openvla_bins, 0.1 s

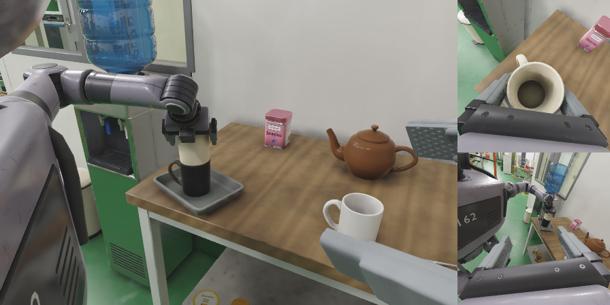R 102 24 204, -55 -10 83, 67 -64 36, 94. L -90 -35 826, 2 37 93, 100 -2 -2, 94. Camera 488, -1 -90 -44

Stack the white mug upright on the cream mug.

128 128 128 128 128 128 255 128 124 126 128 128 128 255
